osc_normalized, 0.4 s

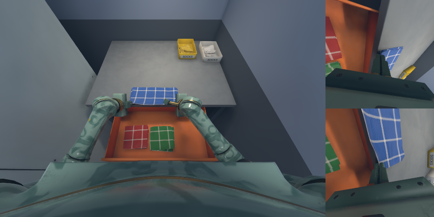R 475 -77 823, 60 16 -79, 80 0 61, 2. L 475 193 824, 60 -17 -78, 80 1 61, 2. Base. Head 0 60. Camera 132 0 1357, 50 0 -87, 0 -100 0

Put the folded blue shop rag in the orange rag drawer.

[-0.011, -0.001, -0.004, 0.000, -0.007, 0.000, 0.97, -0.008, 0.002, -0.006, 0.000, 0.000, 0.000, 0.98, 0.000, 0.000, 0.000, 0.000, 0.000]
